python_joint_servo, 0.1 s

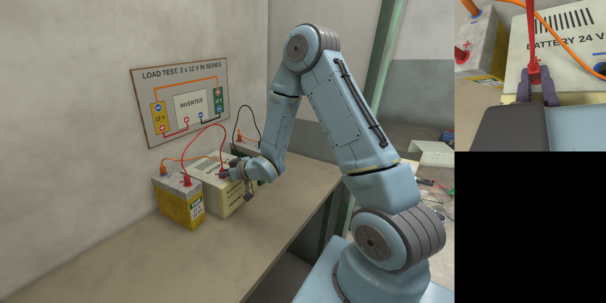R joints 24 35 16 140 0 -67 12, 557 -37 158, 90 15 -41, 16 -99 0, 15. Torso joints 525. Base. Camera 66 428 576, 63 -64 -44, -73 -68 -6
arm.servo_j([0.425, 0.603, 0.271, 2.447, 0.006, -1.173, 0.202])
arm.gripper.move(0.015)
torso.move(0.525)
base.move(0.000, 0.000, 0.000)

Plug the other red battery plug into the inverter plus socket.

arm.servo_j([0.426, 0.593, 0.272, 2.445, -0.004, -1.150, 0.206])
arm.gripper.move(0.000)
